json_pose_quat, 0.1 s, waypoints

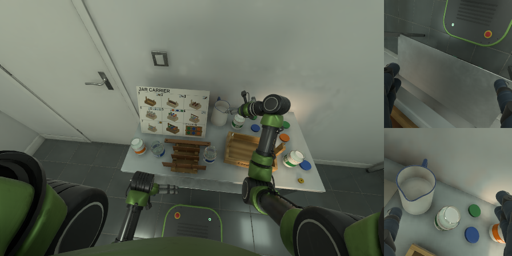R 648 -199 237, 76 3 -64, 33 -87 36, 126, tips 0 -75 146, 12 74 147, -12 74 147. L 227 167 -11, 8 -47 -88, -15 86 -48, 126, tips 0 75 145, 12 -74 147, -12 -74 147. Base. Head 6 55. Camera 103 7 789, 56 6 -82, 10 -99 0
{"right": {"position": [0.648, -0.199, 0.237], "rotation": [0.093, 0.876, 0.234, 0.411], "gripper": 0.126, "thumb": [0.000, -0.075, 0.146], "index": [0.012, 0.074, 0.147], "middle": [-0.012, 0.074, 0.147]}, "left": {"position": [0.227, 0.167, -0.011], "rotation": [0.020, -0.085, 0.965, -0.247], "gripper": 0.126, "thumb": [0.000, 0.075, 0.145], "index": [0.012, -0.074, 0.147], "middle": [-0.012, -0.074, 0.147]}, "base": [0.000, 0.000, 0.000], "head": [0.101, 0.967]}

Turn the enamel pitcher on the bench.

{"right": {"position": [0.665, -0.184, 0.223], "rotation": [0.067, 0.915, 0.206, 0.341]}, "base": [0.000, 0.000, 0.001]}
